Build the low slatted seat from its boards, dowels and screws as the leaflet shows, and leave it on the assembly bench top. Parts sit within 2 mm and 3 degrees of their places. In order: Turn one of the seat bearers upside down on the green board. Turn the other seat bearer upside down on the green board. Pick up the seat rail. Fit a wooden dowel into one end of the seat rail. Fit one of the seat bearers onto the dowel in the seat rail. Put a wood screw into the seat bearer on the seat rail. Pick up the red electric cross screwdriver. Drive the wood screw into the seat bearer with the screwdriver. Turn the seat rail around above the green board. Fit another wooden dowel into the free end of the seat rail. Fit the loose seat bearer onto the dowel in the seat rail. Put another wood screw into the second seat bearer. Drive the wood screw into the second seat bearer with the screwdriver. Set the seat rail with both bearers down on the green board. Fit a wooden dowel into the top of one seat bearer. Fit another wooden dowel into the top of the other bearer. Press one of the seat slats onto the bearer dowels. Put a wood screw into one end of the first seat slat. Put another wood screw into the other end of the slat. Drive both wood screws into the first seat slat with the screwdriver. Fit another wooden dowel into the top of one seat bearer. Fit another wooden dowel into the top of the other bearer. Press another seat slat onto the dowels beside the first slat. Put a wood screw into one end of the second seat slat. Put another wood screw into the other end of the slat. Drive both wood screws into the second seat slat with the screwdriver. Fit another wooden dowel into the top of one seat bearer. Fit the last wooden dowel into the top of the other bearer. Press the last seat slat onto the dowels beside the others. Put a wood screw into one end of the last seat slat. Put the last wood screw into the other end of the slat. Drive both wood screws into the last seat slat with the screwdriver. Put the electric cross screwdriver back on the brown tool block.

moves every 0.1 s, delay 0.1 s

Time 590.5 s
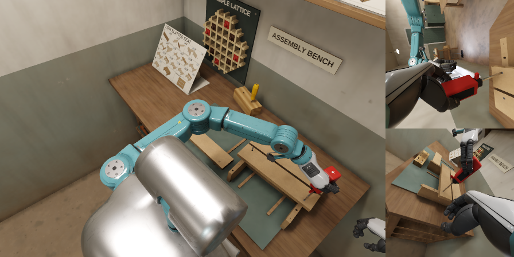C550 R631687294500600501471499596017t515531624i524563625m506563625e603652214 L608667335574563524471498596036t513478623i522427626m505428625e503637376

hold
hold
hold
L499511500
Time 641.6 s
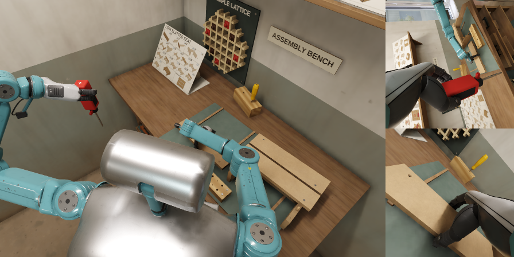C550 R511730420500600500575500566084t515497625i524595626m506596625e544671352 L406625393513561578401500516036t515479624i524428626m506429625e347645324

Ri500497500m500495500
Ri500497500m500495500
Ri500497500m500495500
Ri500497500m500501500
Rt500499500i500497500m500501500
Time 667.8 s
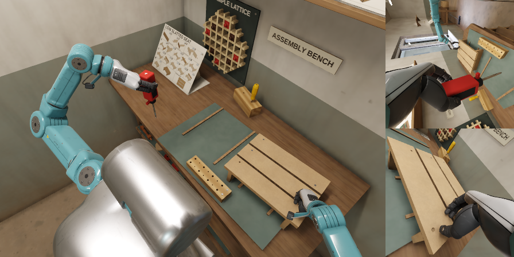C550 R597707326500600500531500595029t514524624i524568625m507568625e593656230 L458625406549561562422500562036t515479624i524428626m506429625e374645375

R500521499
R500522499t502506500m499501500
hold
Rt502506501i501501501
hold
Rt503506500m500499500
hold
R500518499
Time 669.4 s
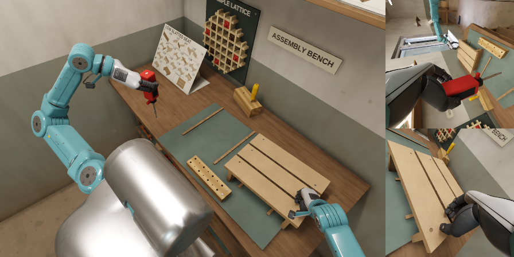C550 R597704326500600500531500595026t516527624i524568625m506568625e593654230 L459625406549561562422500562036t515479624i524428626m506429625e374645375

R494488501500498500500t499503500i500498500m500498500
R486477504500495500500t500505500i500496500m500496500
R472476509500491500500t500504500i500496500m500496500
R458482513500488500500t500501500i500501500m501500500
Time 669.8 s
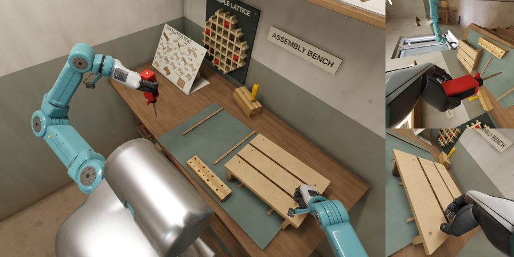C550 R593698327500600500527500596021t515529624i524565625m506565625e594652230 L459625406549561562422500562036t515479624i524428626m506429625e374645375

R448489516500486500500t501510497i500496499m500496499
R443495518500486500500t500501500i500498500m500498500
R441501518500487500500t500507498i500497499m500497499e501499534
R441505518500488500500t501517494i499492498m500492497
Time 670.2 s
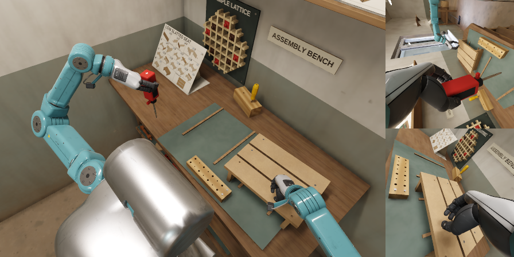C550 R571694334501600500508500600013t516534623i524563625m506562625e595652239 L459625406549561562422500562036t515479624i524428626m506429625e374645375

R442510518500488501500t499496501i500500501m500501501
R443515517500488501500
R446519516500487500500
R450522515500487500500t500495501e490512539
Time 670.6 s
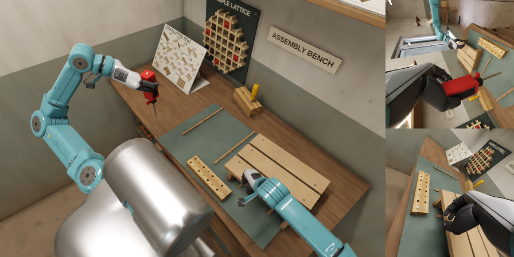C550 R544700342501600500488500599015t515532624i524562626m506563625e592655260 L459625406549561562422500562036t515479624i524428626m506429625e374645375

R458524513500488501500
R467526510500490501500
R480528506500493500500
R491527502501497500500
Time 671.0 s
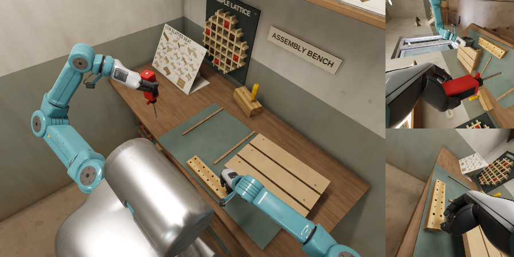C550 R531709346500600500474500597017t515531624i524562626m506563625e589660270 L459625406549561562422500562036t515479624i524428626m506429625e374645375

R497518500
hold
hold
hold
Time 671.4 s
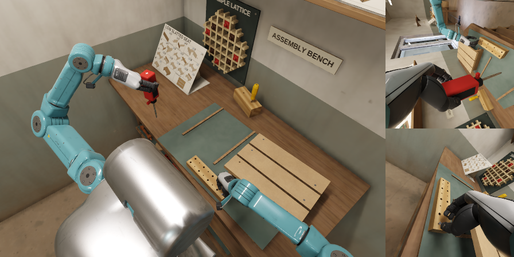C550 R529715346500600500473500596017t515531624i524562626m506563625e588665271 L459625406549561562422500562036t515479624i524428626m506429625e374645375

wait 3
R501510500
R501519500
R500520500
R499515500
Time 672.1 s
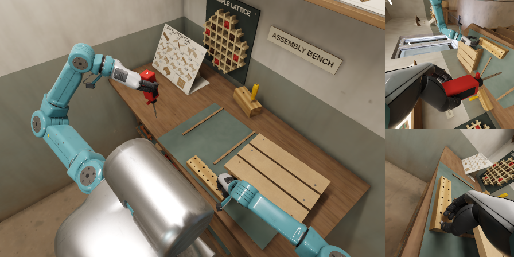C550 R530719346500600500473500596017t515531624i524562626m506563625e587667270 L459625406549561562422500562036t515479624i524428626m506429625e374645375

R500508500
hold
hold
Ri500501500
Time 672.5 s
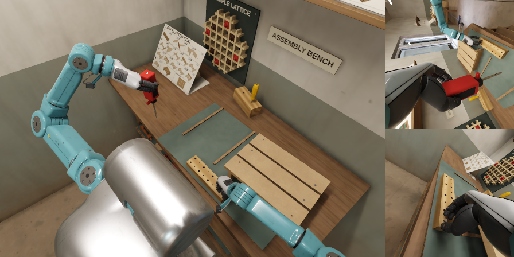C550 R529722346500600500473499596017t515531624i524562625m506563625e587669270 L459625406549561562422500562036t515479624i524428626m506429625e374645375

hold
Rt500505500i500495500m500495500
hold
Rt500505500i500494500m500494500
Rt500499500i500494500m500494500
Rt500499500i500494500m500494500
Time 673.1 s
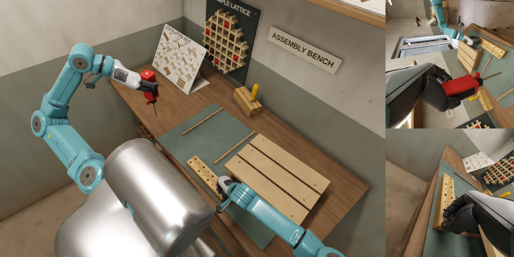C550 R530722346500600500473500596008t515534625i524557626m506557626e587669270 L459625406549561562422500562036t515479624i524428626m506429625e374645375

Ri500494500m500494500
Rt500505499i500498499m500499499
Rt500507499i499498499m500500499
hold
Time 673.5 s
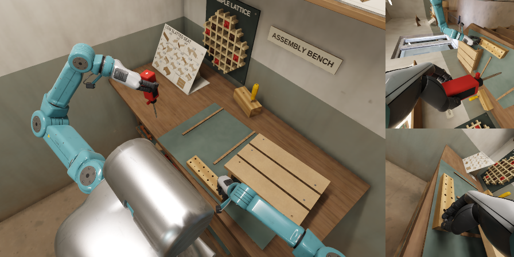C550 R530722346500600500473500596004t515533625i524552626m506552625e587669270 L459625406549561562422500562036t515479624i524428626m506429625e374645375

hold
Rt501505499i500499499
Ri500498499m500499500
hold
Rt501505499
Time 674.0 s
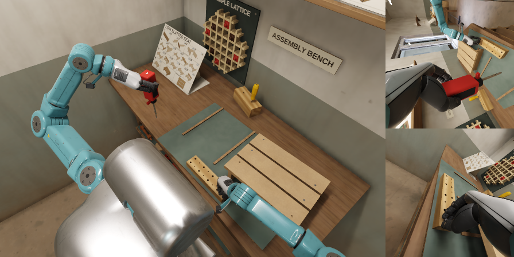C550 R530722346500600500473500596003t515535625i524552625m506552625e587669270 L459625406549561562422500562036t515479624i524428626m506429625e374645375

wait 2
Rt501506499
R500500501
R500499501
Rm500498499
R500498500
hold
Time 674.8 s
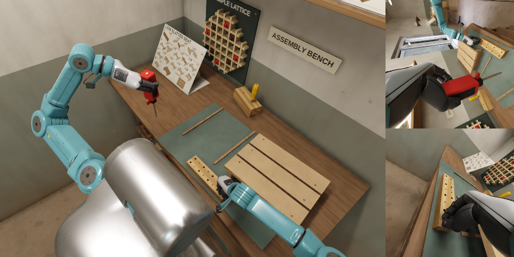C550 R530722346500600500473500596000t515537625i524552625m506552625e587669270 L459625406549561562422500562036t515479624i524428626m506429625e374645375

hold
hold
R500499500
R500497500
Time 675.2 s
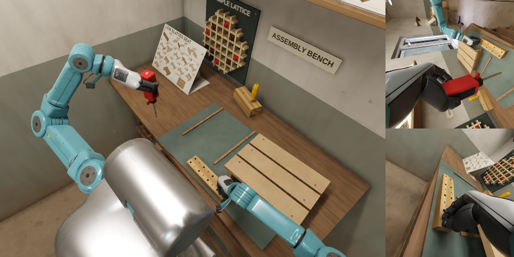C550 R530722346500600500473500596000t515537625i524552625m507552625e587669270 L459625406549561562422500562036t515479624i524428626m506429625e374645375

R500495500
R500493500
R500491500
R500490500
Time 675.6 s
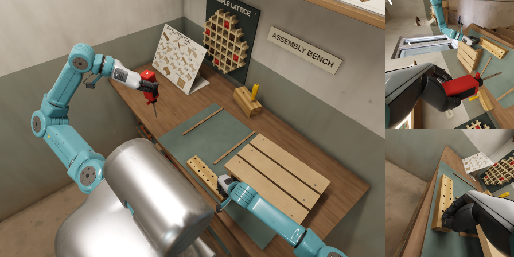C550 R530720346500600500473500596000t515537625i524552625m507552625e587668270 L459625406549561562422500562036t515479624i524428626m506429625e374645375

R500489500
R500487500e502489502
R499486499
R499487499
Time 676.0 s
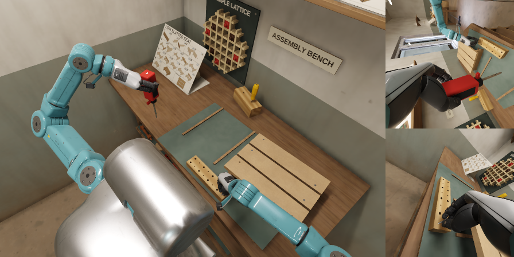C550 R530715346500600500473500596000t515537625i524552625m507552625e588665271 L459625406549561562422500562036t515479624i524428626m506429625e374645375

R500489500
R501491500
hold
R500499500
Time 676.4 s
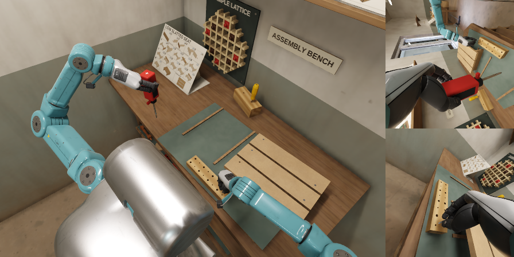C550 R530710346500600501473499596000t515537625i524552625m507552625e588662271 L459625406549561562422500562036t515479624i524428626m506429625e374645375

hold
hold
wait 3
R500486499
R503472498
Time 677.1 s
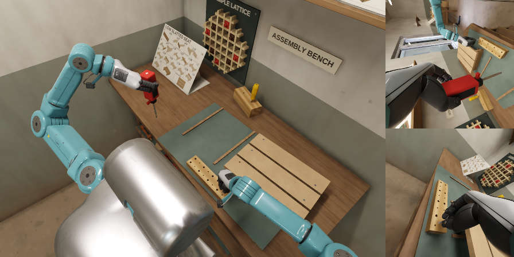C550 R529710346500600500473500596000t515537625i524552625m507552625e588662271 L459625406549561562422500562036t515479624i524428626m506429625e374645375

R515464494
R528465488499501500500
R540468482500502500500
R546473479500502500500
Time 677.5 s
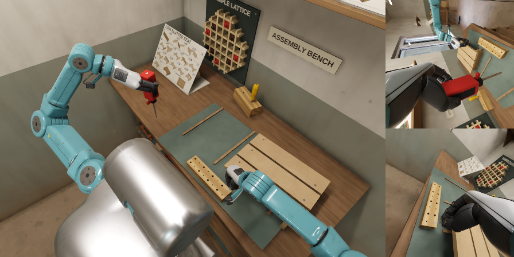C550 R537695343500600500474500597000t515537625i524552625m507552625e591654266 L459625406549561562422500562036t515479624i524428626m506429625e374645375

R551479477e508486453
R553484477499501500500
R554488476500502500500
R554493476
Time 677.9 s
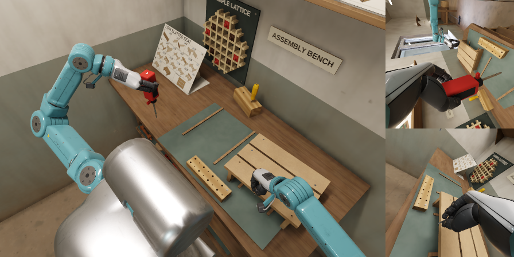C550 R559687334500600500476500597000t515537625i524552625m507552625e595649247 L459625406549561562422500562036t515479624i524428626m506429625e374645375

R552498476499502500500
R550502478
R544506481
R538510483500501500500
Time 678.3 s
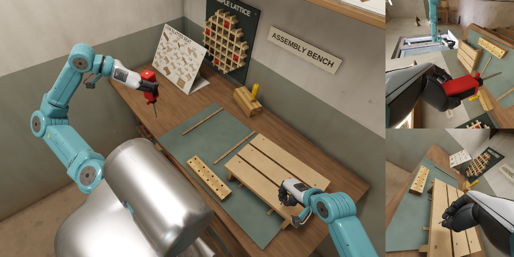C550 R580686324500600500478500598000t515537625i524552625m507552625e594649232 L459625406549561562422500562036t515479624i524428626m506429625e374645375

R528515487
R520518491500501499500
R510518496
R503516499
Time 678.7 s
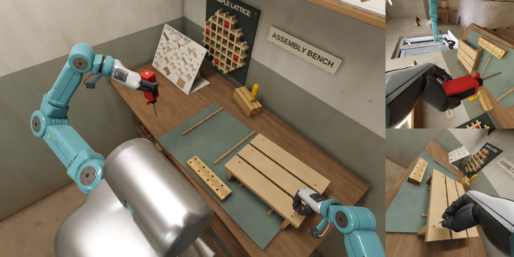C550 R591693319500600500479500598000t515537625i524552625m507552625e592651225 L459625406549561562422500562036t515479624i524428626m506429625e374645375

R500510500
hold
hold
hold
hold
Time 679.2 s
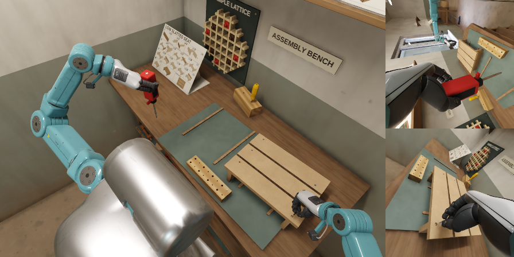C550 R591696319500600500479500598000t515537625i524552625m507552625e592653225 L459625406549561562422500562036t515479624i524428626m506429625e374645375

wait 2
R500502500498500502500e501497503
R500504501497500503500
R500505502497500503500
R500505501497500502500
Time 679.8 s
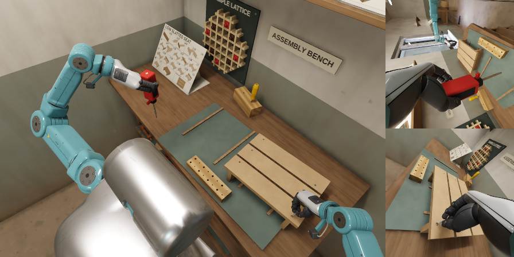C550 R591697319497600497479502598000t515537625i524552625m507552625e593652226 L459625406549561562422500562036t515479624i524428626m506429625e374645375

R500503500498500501500
hold
hold
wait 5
R501500501
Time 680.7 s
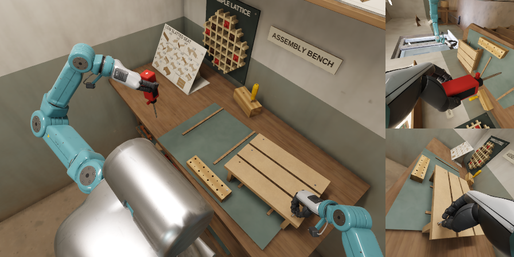C550 R591698319496600495479504598000t515537625i524552625m507552625e593652228 L459625406549561562422500562036t515479624i524428626m506429625e374645375

hold
hold
hold
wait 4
R500502499
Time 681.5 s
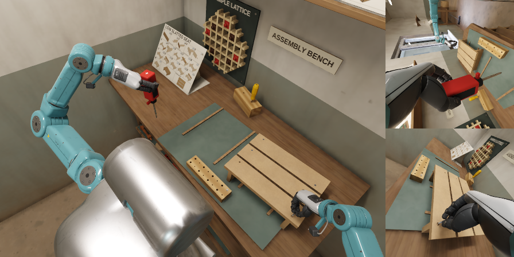C550 R591698320496600495479504598000t515537625i524552625m507552625e593652228 L459625406549561562422500562036t515479624i524428626m506429625e374645375

R500503499
R500504500
R500504500
R500505500
